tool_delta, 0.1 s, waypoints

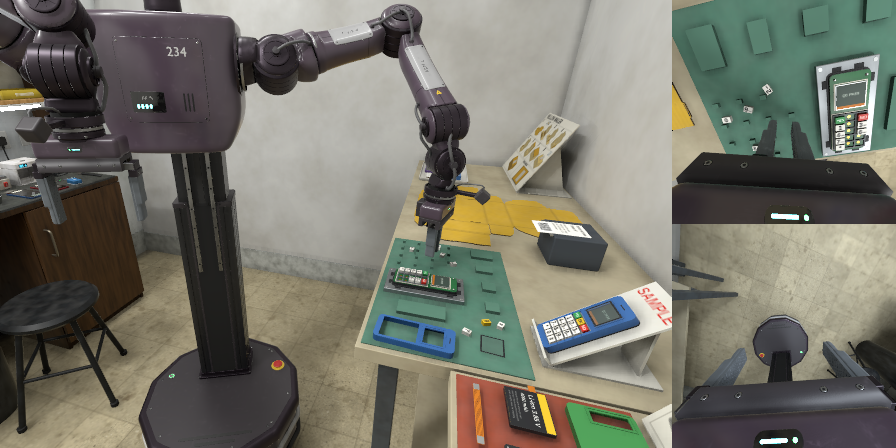R -370 218 526, 0 100 0, -99 0 -16, 110. L 231 379 737, 0 100 0, -53 0 -85, 20. Base. Camera 1276, 1 40 92, 100 -2 0

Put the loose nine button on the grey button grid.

R501500500500500500500 L504446511500500514500
